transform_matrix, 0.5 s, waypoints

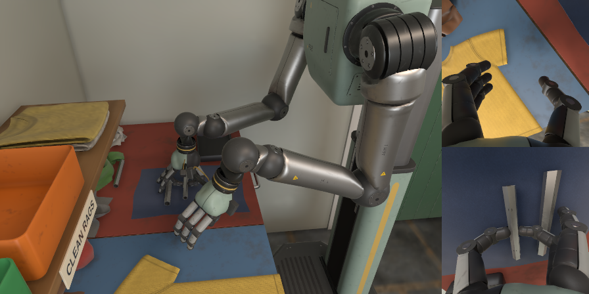R 519 -24 813, 11 0 -99, 99 -1 11, 11, tips 0 -17 129, 23 78 145, 0 12 130, -23 88 140. L 471 267 914, 42 -1 -91, -63 -72 -29, 84, tips 0 52 145, 23 -50 147, 0 -50 147, -23 -50 147. Base. Camera 444 830 1511, -5 -84 -54, -100 7 -3
right matrix: 0.006 0.994 0.110 0.519 1.000 -0.006 0.000 -0.024 0.000 0.110 -0.994 0.813; gripper: 0.011; thumb: 0.000 -0.017 0.129; index: 0.023 0.078 0.145; middle: 0.000 0.012 0.130; ring: -0.023 0.088 0.140
left matrix: 0.647 -0.634 0.424 0.471 -0.698 -0.716 -0.006 0.267 0.308 -0.292 -0.905 0.914; gripper: 0.084; thumb: 0.000 0.052 0.145; index: 0.023 -0.050 0.147; middle: 0.000 -0.050 0.147; ring: -0.023 -0.050 0.147
base: 0.000 0.000 0.000

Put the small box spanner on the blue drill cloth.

right matrix: 0.006 0.994 0.110 0.519 1.000 -0.006 0.000 -0.025 0.000 0.110 -0.994 0.806; gripper: 0.000; thumb: 0.000 -0.013 0.126; middle: 0.000 0.005 0.127; ring: -0.023 0.089 0.140
left matrix: 0.647 -0.634 0.424 0.471 -0.698 -0.716 -0.005 0.267 0.307 -0.292 -0.906 0.914; gripper: 0.085; index: 0.023 -0.050 0.146; middle: 0.000 -0.050 0.146; ring: -0.023 -0.050 0.146
